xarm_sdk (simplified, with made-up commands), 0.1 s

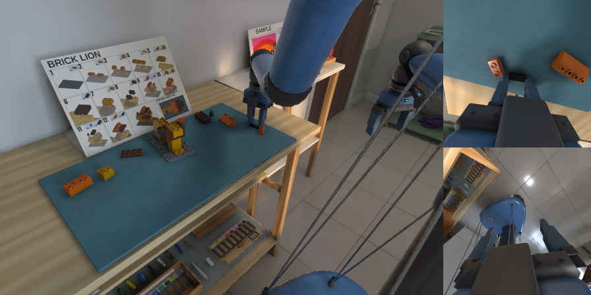R 246 -251 92, 0 0 -100, -21 -98 0, 94. L 535 31 21, 0 0 -100, 89 46 0, 35. Camera -216 516 539, 74 -34 -58, -41 -91 2
right.set_servo_cartesian([246.1, -251.5, 91.8, 179.8, 0.0, -11.9])
right.set_gripper_position(850)
left.set_servo_cartesian([535.2, 31.3, 21.3, -179.9, -0.1, 117.3])
left.set_gripper_position(320)

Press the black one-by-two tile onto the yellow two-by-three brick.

right.set_servo_cartesian([246.2, -251.4, 91.8, 179.7, 0.0, -11.9])
left.set_servo_cartesian([535.1, 31.3, 21.2, -179.9, -0.1, 117.3])
left.set_gripper_position(3)
